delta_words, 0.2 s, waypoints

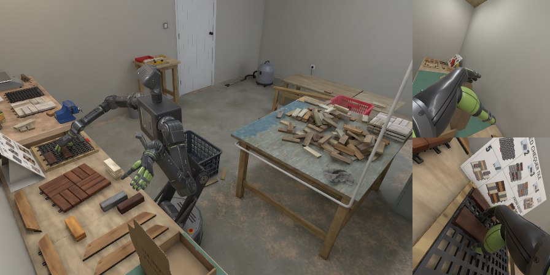R -982 1083 1503, -26 95 17, -73 -8 -68, 56, tips 15 11 124, 24 82 125, 7 82 125, -10 40 62, -22 39 57. L -304 713 793, -64 35 -69, -59 34 73, 96, tips 15 12 123, 21 -106 124, 4 -106 125, -13 -107 122, -28 -104 102. Base. Camera 1126, 1 54 84, 100 -1 0

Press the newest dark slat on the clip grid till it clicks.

R up 16 tipnear 1 open 1t500500500i500500500m500500500r500500502l500500502 L right 0 tipaway 0t500500500i500500500m500500500l500500500 B500500500
